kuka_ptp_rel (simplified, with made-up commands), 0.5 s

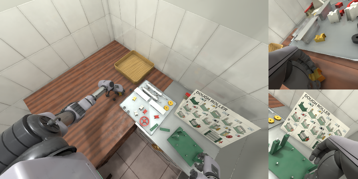R joints -14 6 125 4 -74 4, 391 -290 216, 0 0 -100, 100 0 0, 31, tips 15 24 124, 23 70 125, 5 70 125, -13 70 122, -33 71 110. L joints 3 28 66 64 -50 -64, 420 432 17, 0 0 -100, -82 57 0, 18, tips 15 -32 124, 22 -65 125, 5 -65 125, -12 -58 121, -31 -60 109. Torso joints 746. Base. Head 43 63. Camera 206 43 939, 33 31 -89, 68 -73 0

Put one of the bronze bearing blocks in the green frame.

R: PTP_REL {A1 0.09, A2 -0.04, A3 -0.06, A4 -0.02, A5 -0.01, A6 -0.03}
R: GRIP(31.5)
L: PTP_REL {A1 -0.77, A2 1.05, A3 4.32, A4 -1.08, A5 -2.22, A6 3.12}
L: GRIP(2.7)
L: SET_index({index_x 0.1, index_y 0.4, index_z -1.0})
